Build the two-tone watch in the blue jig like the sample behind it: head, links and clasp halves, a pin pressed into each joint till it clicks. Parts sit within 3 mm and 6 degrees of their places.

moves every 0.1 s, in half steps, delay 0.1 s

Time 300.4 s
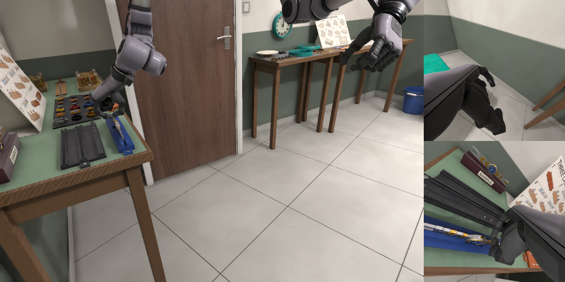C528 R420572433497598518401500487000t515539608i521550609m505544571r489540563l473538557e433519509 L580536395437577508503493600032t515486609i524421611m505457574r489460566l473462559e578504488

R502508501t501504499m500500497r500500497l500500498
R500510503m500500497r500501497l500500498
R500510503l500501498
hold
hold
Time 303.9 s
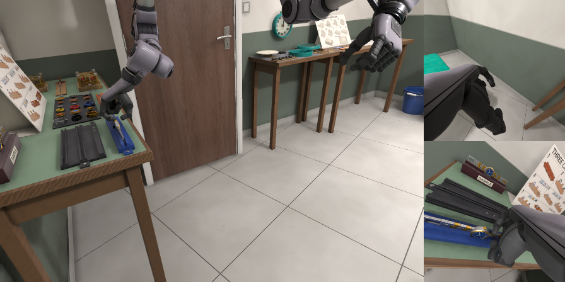C528 R424576435497600498401497487003t515533609i522559609m505544574r489540566l473538559e436518520 L580536395437577508503493600032t515486609i524421611m505457574r489460566l473462559e578504488

R459482488
R437490478i500499499
R425496474i500498498
R431502476i500498498
R449510485
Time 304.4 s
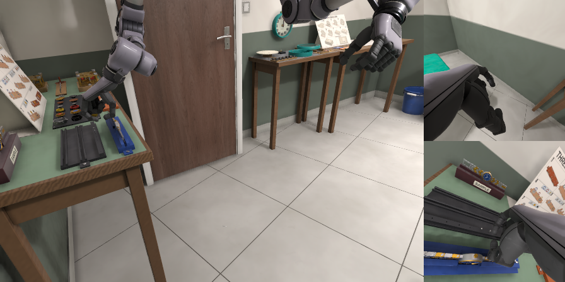C528 R410573430497600498401497487004t515533609i522561611m505544574r489540566l473538559e423515515 L580535395437577508503493600032t515486609i524421611m505457574r489460566l473462559e578504488

R472518491i500499499
R490524497
R498526499
R502516501
hold
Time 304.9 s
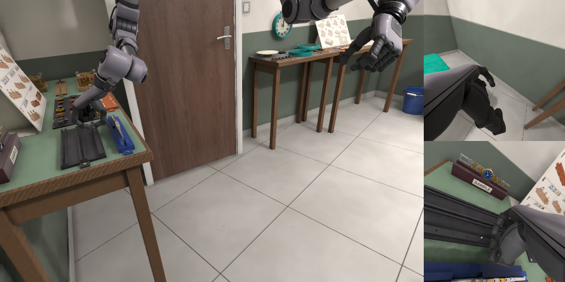C528 R405578428497600499401497487003t515533609i522560610m505544574r489540566l473538559e418513512 L580536395437577508503493600032t515486609i524421611m505457574r489460566l473462559e578504488

R500500500
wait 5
R501498498
hold
R500502500
hold
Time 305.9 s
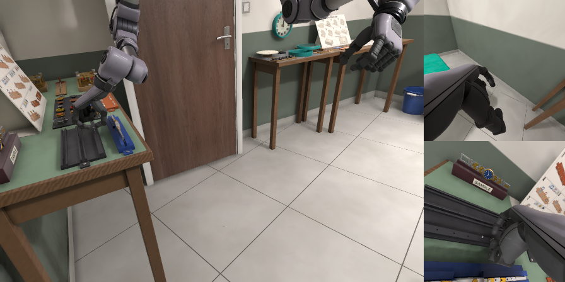C528 R405578428497600498401497487003t515533609i522560610m505544574r489540566l473538559e418513512 L580536395437577508503493600032t515486609i524421611m505457574r489460566l473462559e578504488

hold
hold
Rt501503500i500497500
Rt500505500i499495500
hold
Rt500504500i500495500
